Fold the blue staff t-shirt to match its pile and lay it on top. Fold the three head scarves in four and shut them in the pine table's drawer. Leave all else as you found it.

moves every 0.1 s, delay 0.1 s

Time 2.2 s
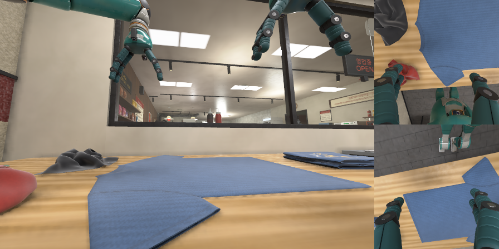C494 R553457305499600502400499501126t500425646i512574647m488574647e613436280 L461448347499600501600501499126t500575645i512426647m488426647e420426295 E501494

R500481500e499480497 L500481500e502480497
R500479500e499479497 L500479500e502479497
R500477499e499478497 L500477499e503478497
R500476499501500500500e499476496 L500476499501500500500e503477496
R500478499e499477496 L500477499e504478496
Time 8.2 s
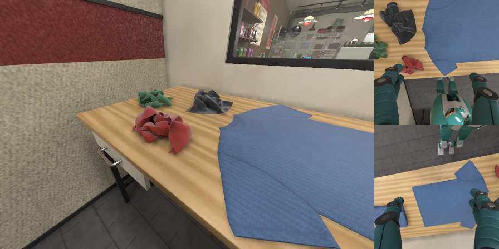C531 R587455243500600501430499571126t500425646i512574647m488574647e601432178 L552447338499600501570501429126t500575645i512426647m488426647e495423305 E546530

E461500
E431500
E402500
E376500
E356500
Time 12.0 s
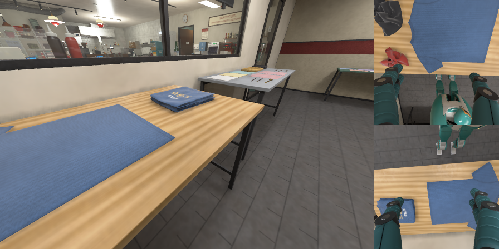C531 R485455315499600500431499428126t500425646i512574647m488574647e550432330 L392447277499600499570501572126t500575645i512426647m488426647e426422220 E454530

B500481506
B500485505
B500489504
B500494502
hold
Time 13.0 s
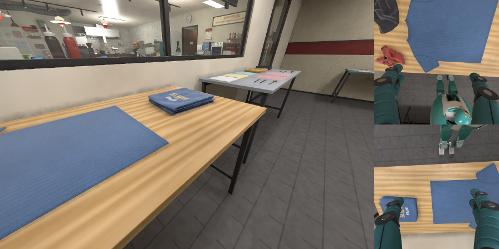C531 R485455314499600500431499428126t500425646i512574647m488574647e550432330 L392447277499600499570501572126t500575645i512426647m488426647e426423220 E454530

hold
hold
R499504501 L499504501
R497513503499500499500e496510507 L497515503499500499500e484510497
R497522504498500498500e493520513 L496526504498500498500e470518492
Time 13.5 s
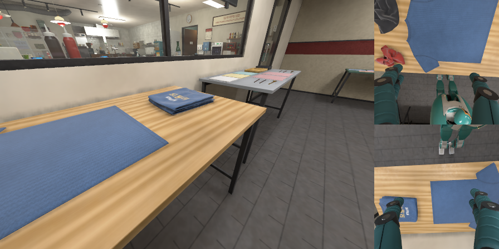C531 R485456315499600500431499428126t500425646i512574647m488574647e550432330 L392447277499600499570501572126t500575645i512426647m488426647e426423220 E454530

R497528503e493526516 L495532504e463525489
R499524500e497523513 L499523501e469521486
R502516498e499516508 L503512498e480515489
R503514498e499515506 L504511498e487515494
R502516499e498518506 L502515499e488518496
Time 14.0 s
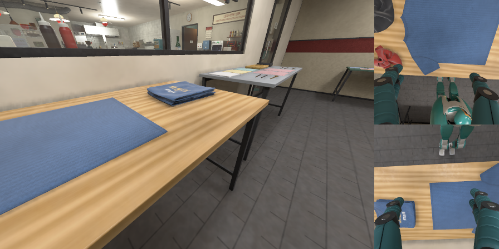C531 R483457316501600498431499428126t500425646i512574647m488574647e547431337 L390449278501600498570501572126t500575645i512426647m488426647e410422215 E454530

R501515499500500500500e498517505 L500514499500500500500e490517496
R501512499e499514503 L501510499501500500500e493514496
R502512498501500501500e499515503 L503510497501500501500e494515496
R503508498e498515502 L503506497501500501500e497514498
R502502498501500501500e498508500 L502500498e501507499
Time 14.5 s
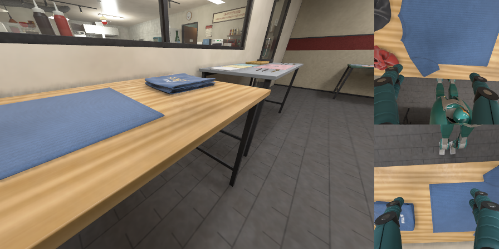C531 R483451317500600499431499428126t500425646i512574647m488574647e545427341 L390443279500600499570501572126t500575645i512426647m488426647e404417214 E454530

hold
hold
R500502500 L500502501500500500500
L500502501
E501500
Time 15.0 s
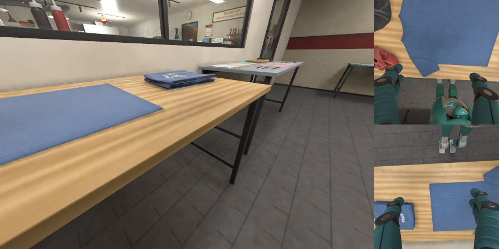C531 R483447316499600500431499428126t500425646i512574647m488574647e545425341 L390438278499600499569501572126t500575645i512426647m488426647e403414214 E454530

E515500
E544500
E578500
E607500
E622500
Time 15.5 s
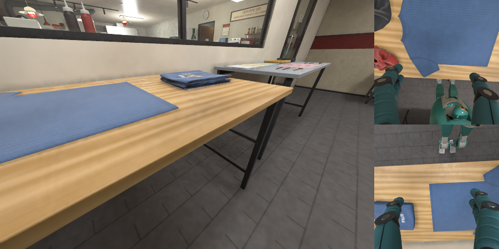C531 R497447318499600500420499439126t500425646i512574647m488574647e561425333 L399439295499600500580501560126t500575645i512426647m488426647e402414229 E463530

E621500
E603500
E570500
hold
hold
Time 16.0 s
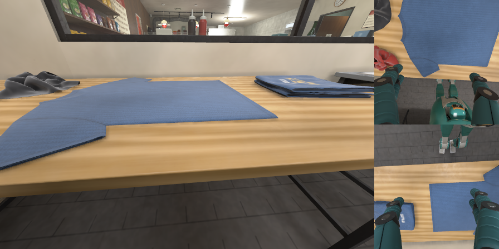C531 R547447306499600501400499494126t500425646i512574647m488574647e609425282 L453439341499600500600501506126t500575645i512426647m488426647e419414284 E497530

hold
hold
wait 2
R500501500t500501500i500499500m500499500 L500501500t500499500i500501500m500501500
R501504501500498500500t500509500i500491500m500491500 L499504498500498500500t500491500i500509500m500509500
R501509503500495500500t500512500i500488500m500488500e503501497 L497509495500495500500t500488500i500512500m500512500e488499495
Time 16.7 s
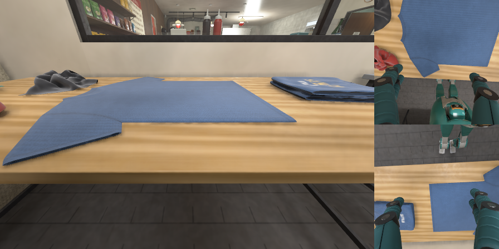C531 R551447303499600501400499499126t500426646i512573647m488573647e612425277 L459439343499600500600501501126t500574646i512427647m488427647e422415289 E500530

R502516505500491500500t500511500i500489500m500489500e505500495 L495517490500491500500t500489500i500511500m500511500e479499491
R502520506500488500500t500508499i500490499m500490499e507502494 L494523486500488500500t500492500i500511500m500511500e474503490
R502523506499486500500t500506500i500489500m500489500e506503495 L493526485500486500500t500493500i500511500m500511500
R503523506500486500500t500506500i500489500m500489500 L493526485500486500500t500494500i500511500m500511500
R503523506500486500500t500506500i500488500m500488500 L493525485500486499500t500494500i500511500m500511500
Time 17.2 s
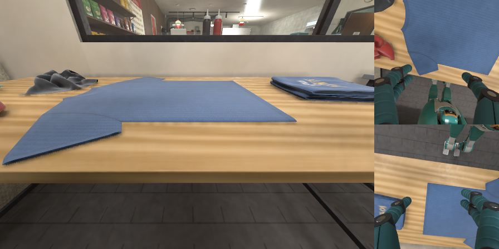C531 R552457306499600500402499478096t500441646i512554647m488554647e615426274 L456450337499600500598501522095t500558646i512446647m488446647e411416285 E500530

R503524507500486500500t500507500i500489500m500489500 L493525486500486499500t500494500i500511500m500511500
R503524507500486500500t500508500i500489500m500489500 L493526486499486500500t500493500i500511500m500511500
R503523506500487500500t500508500i500488500m500488500 L494526485499487500500t500492500i500511500m500511500
R503523507500487500500t500509500i500488500m500488500 L493526485500487500500t500491500i500512500m500512500
R503523507500486500500t500509500i500495500m500495500 L493525485500486500500t500491500i500506500m500506500
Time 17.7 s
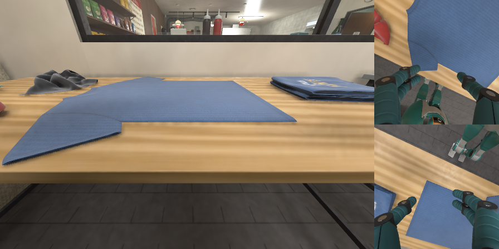C531 R554471310500600500411500453068t500452646i512537647m488537647e617432275 L452465329499600500589501546069t500548646i512462647m488462647e399420280 E500530

R503523506500486501500t500509500i500495500m500495500 L493525485500486499500t500491500i500505500m500505500e485504490
R503523506500486500500t500511500 L493526485500486499500t500490500i500504500m500504500e485507491
R503523507500486500500t500502499i500497499m500497499 L493526485500486500500t500497500i500501500m500501500e486510493
R502524507500486500500t500513497i500487497m500487497 L493527486499487500500t500491498i500509498m500509498
R503523507500487500500t500502500i500499500m500499500 L493525486500487500500t500496500i500501500m500501500
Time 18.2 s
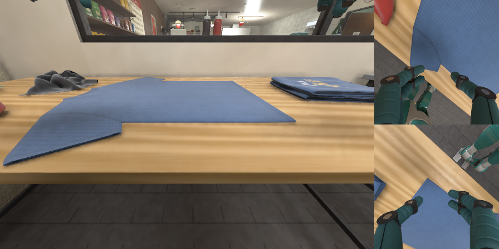C531 R556484314499600500427499431049t500464645i512530646m488530646e619438276 L448479320499600500573500568051t500537646i512469647m488469647e390424275 E500530

R503523507500487500500t500513498i500492499m500492499 L494525485500486500500t500492499i500506499m500506499
R503523506500486500500t500500501i500505501m500505501e501506501 L494526485500486500500t500498500i500498500m500498500
R502523506500486500500t500499501 L493526485500486500500i500498500m500498500
R503523507501487500500 L493526485500487500500
R503524507500487500500 L493526485499487499500
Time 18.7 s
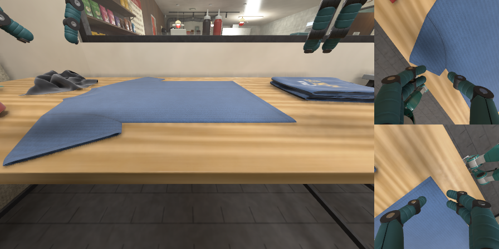C531 R557497318500600500448500415041t500470645i512528646m488528646e620443277 L445494312499600500552500585042t500530645i512471646m488471646e384429270 E500530

R503523507500486501500 L493525485499486499500
R503522507500486501500 L493526485500486500500
R503523506500486500500 L493526485500486500500
R503523506501486500500 L493526485500486500500e494505493
R502523507501487500500 L493526485500487500500
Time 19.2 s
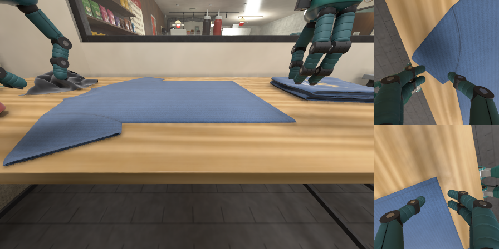C531 R559510321500600499472499404043t500469646i512529646m488529646e621449278 L441508303500600500528500596043t500531645i512470646m488470646e379434266 E500530

R503523507500487500500 L494525485500487500500
R503524507500486500500 L493526485500486500500
R503522506500487500500 L493525486500487500500
R501517505500490500500 L495519489500490500500
R501511503500493500500 L497512493500493500500
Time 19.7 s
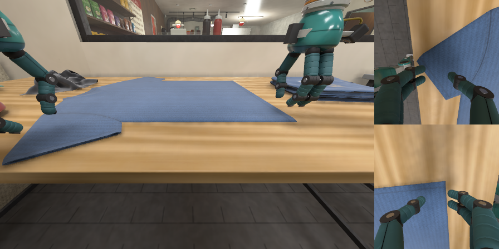C531 R560522325500600499497499400043t500469646i512529646m488529646e620455280 L437522295500600500503500600043t500531645i512470646m488470646e375438263 E500530

R501506501 L498506496
hold
R500500500
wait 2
R500501501 L500502501
R500503501 L499504501
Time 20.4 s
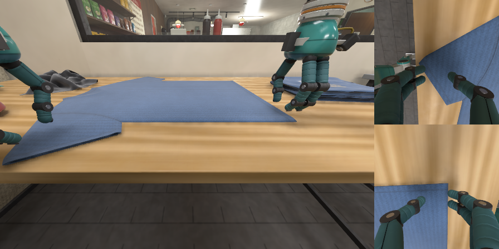C531 R561524326500600499501499400043t500469646i512529646m488529646e620457281 L437524294500600500499500600043t500531645i512470646m488470646e375439263 E500530

R501506501 L499506502
R501508501501500500500 L498508502
R501508501 L498509502
R500507501 L498508502
R500506502 L499506502
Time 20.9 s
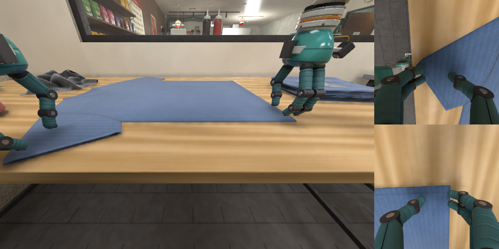C531 R561528326500600500501500400043t500469646i512529646m488529646e620458281 L436528295500600500499500600043t500531645i512470646m488470646e375440264 E500530

R500505501 L499504501
L499502501
R500501500 L500501500
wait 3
R500501500 L500501500
R500502500 L500502500
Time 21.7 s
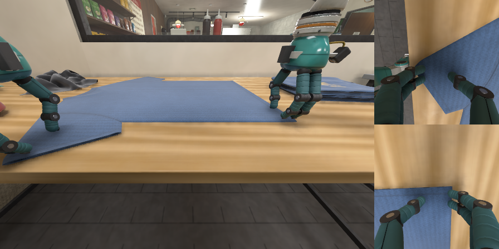C531 R561530327500600500501500400043t500469646i512529646m488529646e620459281 L436530295500600500499500600043t500531645i512470646m488470646e375441264 E500530

R500503500 L500503500500499500500
R500503500 L500503500
R500503500 L500503500
R500503500 L500503500
R500504500
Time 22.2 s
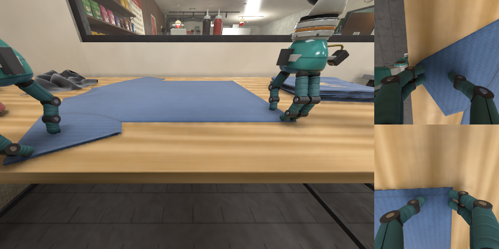C531 R561531327500600500501500400043t500469646i512529646m488529646e620460281 L436531295500600500498500600043t500531645i512470646m488470646e375442265 E500530

R500504500 L500503500
R500504500
hold
Ri500501501 L500502501t500501501i500499501m500499501
Rt500499500
hold
Rm500501501
Lt500501500
Li500499500
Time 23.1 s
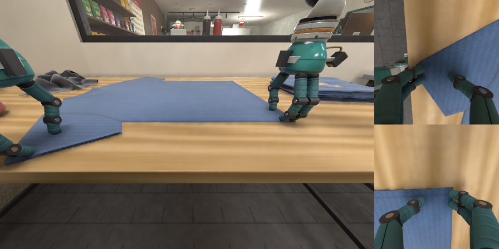C530 R561532327500600501501501400043t500469645i512530646m488530647e619460281 L436531296500600500498500600043t500531646i512470647m488470646e375442265 E500530

Lm500499501
Rt500504500i500495500m500495500 Lt500495500i500505500m500504501
R500503500 Lm500505500
Rt500504500m500495500 Lt500495500
Rt500504500i500495500m500495500 Lt500495500i500505500m500505500
Rt500504500i500495500m500495500 Lt500495500i500505500m500505500
Rt500504500m500495500 Lt500495500i500505500
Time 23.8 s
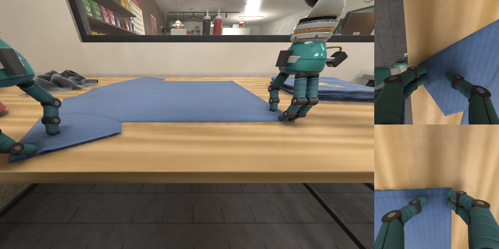C530 R561532327500600500501500400035t500473645i512526646m488525647e619460281 L436531296500600500498500600035t500526646i512475647m488474646e375442265 E500530

Rt500504500i500496500m500495500 Lt500494500i500505500m500504500
Rt500504500i500496500m500495500 Lt500494500i500505500m500504500
Rt500505500i500496500m500495500 L499502499i500505500m500504500
Ri500496500m500495500 Lt500494499i500505500m500504500
R501503500t500505500i500496500m500496500 Lt500494499i500505500m500504500
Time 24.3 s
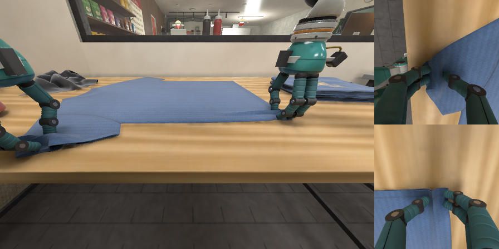C530 R561532327500600500501500400023t500479645i512520646m488519646e619460281 L436531296500600500498500600021t500520646i512482646m488480646e375442265 E500530

Rt500505500m500496500 L500503499i500505500m500504501
Ri500497501m500496500 Lt500495500i500505500m500504500
Rt500505500i500497501m500496500 Lt500496500i500504500m500504500
Rt500505500i500496500m500496500 Lt500496500i500504500m500504500
R500504500t500505500i500496500m500496500 Lt500495500i500504500m500504500
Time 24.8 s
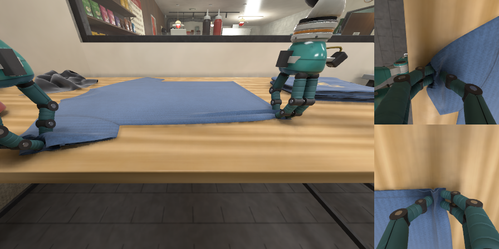C530 R561532327500600500501500400012t500485645i512515646m488513646e619460281 L436531296500600500498500600009t500514645i512489646m488486646e375442265 E500530

Rt500505500i500496500m500495500 Li500504500
R500503500t500505500i500496501 Lt500495500i500504500m500504500
Rt500506500i500496501m500495500 Lt500495500i500505500
Rt500506499i500495500m500494500 Lt500501500i500505500m500504501
Rt500501499i500494499 Lt500501500i500505500m500504501
